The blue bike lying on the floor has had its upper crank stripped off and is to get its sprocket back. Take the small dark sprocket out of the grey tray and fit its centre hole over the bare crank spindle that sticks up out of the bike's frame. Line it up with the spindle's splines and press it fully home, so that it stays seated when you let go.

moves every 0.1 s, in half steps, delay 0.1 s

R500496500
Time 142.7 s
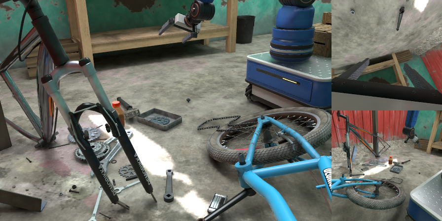C523 R501567670450552570414460468128

R498502496
R493512487498500499500
R484530472494502495500
R474552459485504490500
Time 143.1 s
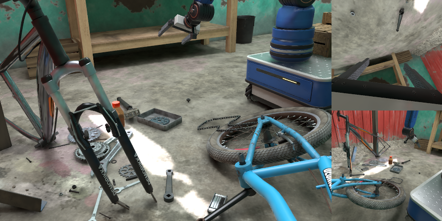C523 R499570667451553569413461469128

R469568450478508485500
R471570446474514484500
R475566447470516484500
R479560453466516485500
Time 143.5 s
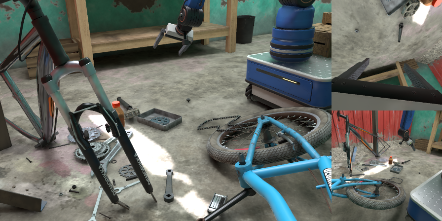C523 R494583658461567564408465481128

R482556458466516485500
R485554460466516488497
R487550462465516490500
R489548463463516491494
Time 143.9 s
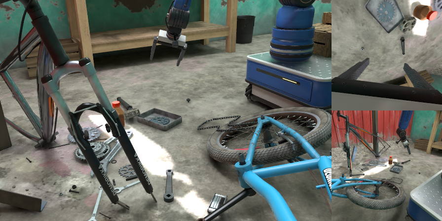C523 R490595650475583550404472499128

R487548462462516493500
R489550463463516496500
R489552463463516499500
R489556463463516499496
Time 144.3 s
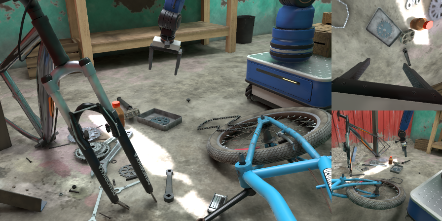C523 R488606642484594530404479516122

R484566462464518500500
R484580459467522499500
R484594459475522496500
R487602462482522491500
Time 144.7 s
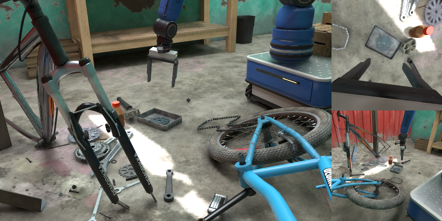C523 R484623633489599508408487536118

R491606467486520489500
R494604472489516488500
R496594479493512489500
R497578485495508493500
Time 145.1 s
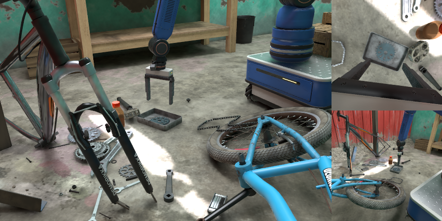C523 R482645627498600502412497547118

R497554490495504496500
R498534496
R498516499
hold
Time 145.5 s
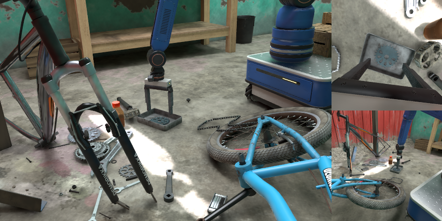C523 R482654626500600500413500549118

hold
R501496498
hold
hold
hold
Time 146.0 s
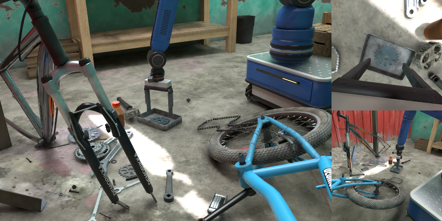C523 R482654626500600500413500549118

hold
hold
R500492500
hold
R500492500
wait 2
R498496499
R497498495
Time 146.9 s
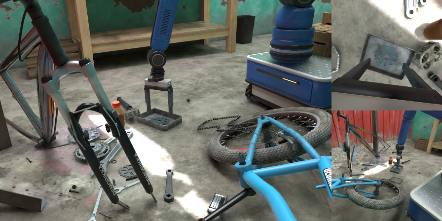C523 R482654626500600500413500549118

R497502490
R499504492
R499504492
R498504493502502501500
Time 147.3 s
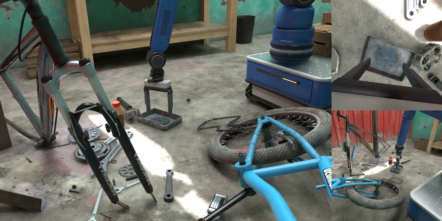C523 R481655624500600500413500549118

R498506493
R498506496
R500506497
R500506497
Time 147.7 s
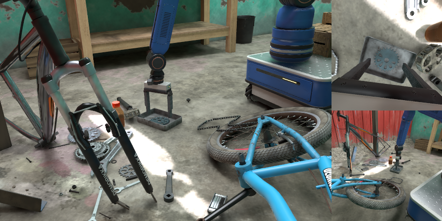C523 R481657623500600500413499549118

R500506497500500500495
R498506499
R500508500
R500508500
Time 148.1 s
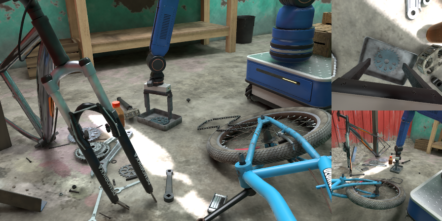C523 R481659623500600500413500549114

R500508500
R500506500
R502508501
R500506500
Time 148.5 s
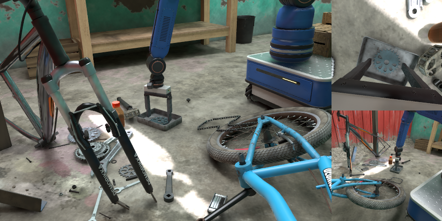C523 R481661623500600500413500549113

R500508500
R500506500
R500506500
R500504500
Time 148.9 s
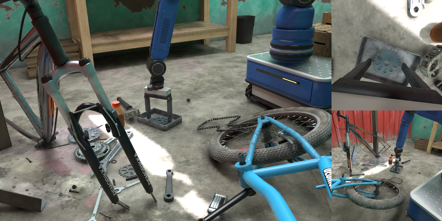C523 R481664623500600500413500549113

R501504498
R500502500
R500500500
R500500500
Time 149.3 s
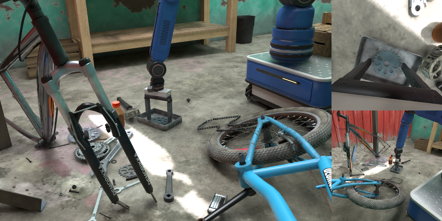C523 R481665623500600500413500549113

R500502500
R500496500
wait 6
R500494500500500500494
hold
hold
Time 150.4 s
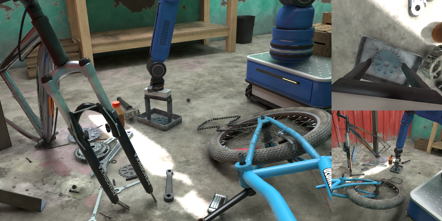C523 R481665623500600500413500549113

hold
R500496500500500500494
hold
R500496500500500500490
